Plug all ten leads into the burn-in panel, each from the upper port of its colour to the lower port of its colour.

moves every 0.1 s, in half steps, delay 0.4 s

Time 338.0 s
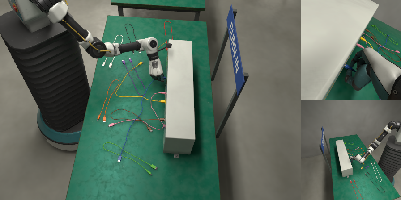C555 R524822515531595500506498400004t519532607i519557609m506545563r489543556l477542551e431764519

R488478502i500501500m500499505r500500503l500500502
R476464502500504500500i500501500r500500502l501500502
R456460502502510502500i500499500m500499502r500500502
R436466501502516502500t499493501i499506500r500499502
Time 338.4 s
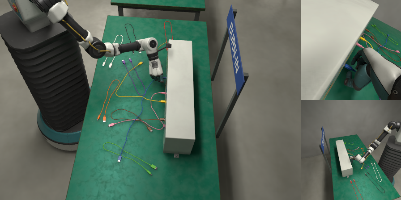C555 R524822515531595500506498400012t518528607i517565608m506545570r490541562l478540556e430764519

R416476492500522502500
R406490482500526502500t499494500i499506500l500499501
R406504469500526502500t499498499
R417514462500524502500
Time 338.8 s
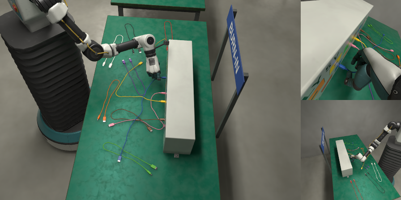C555 R520817516531595500503499400012t518528607i517566608m506544574r490541565l478540558e427766515

R436514467500520500500
R456510478500514500500
R478504491
hold
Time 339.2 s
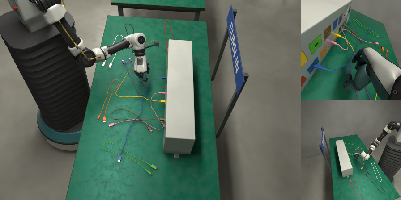C555 R500815511529595495485500401022t517521607i516573608m506543574r490540566l478539559e417770507

hold
hold
hold
B500501498
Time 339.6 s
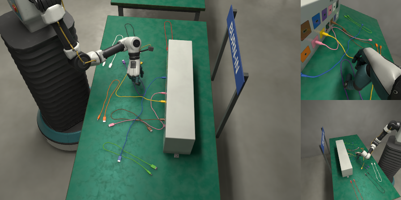C555 R493817507529595493477500403022t516521606i516573608m506543574r490540566l478539559e412770501

B499506488
B499514473
B499522457
B499528445
R495494505 B498533435
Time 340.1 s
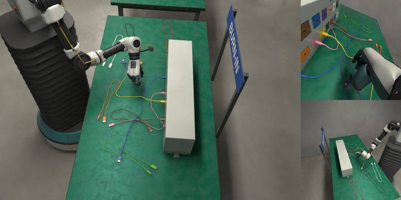C555 R493817506529595493477500403022t516521606i516573608m506543574r490540566l478539559e412770501

B498535431
B499535430
B499533433
B499530439
